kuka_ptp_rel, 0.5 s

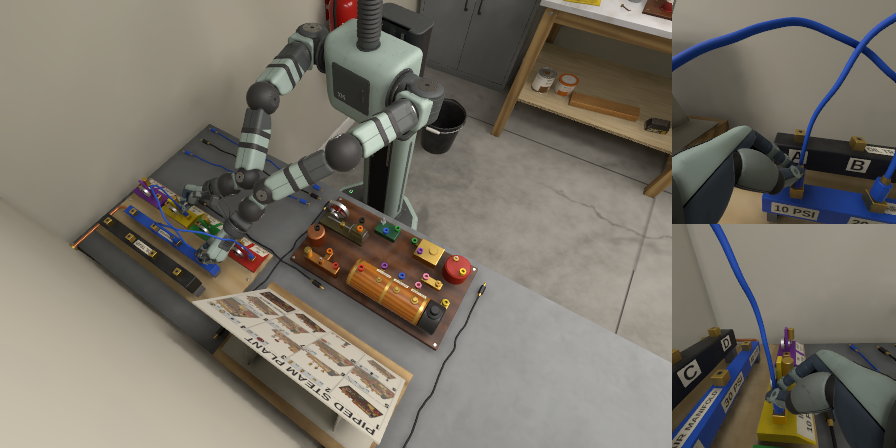R joints 98 -16 18 48 67 1 97, 689 -203 83, 78 -12 -61, -14 -99 2, 0, tips 16 34 105, 14 47 106, 5 37 53, -9 35 47. L joints 99 -1 46 53 22 21 30, 749 -6 117, 51 -62 -60, -79 -61 -4, 0, tips 18 -31 105, 15 -42 105, 5 -37 58, -9 -35 52. Torso joints 736. Base. Camera 788 599 994, -35 -38 -86, -68 73 -5

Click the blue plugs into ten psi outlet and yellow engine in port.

R: PTP_REL {A1 0.09, A2 0.04, A3 0.05, A4 0.15, A5 0.00, A6 0.04, A7 0.04}
R: GRIP(0.5)
L: PTP_REL {A1 0.03, A2 -0.30, A3 0.11, A4 -0.35, A5 0.26, A6 -0.18, A7 0.04}
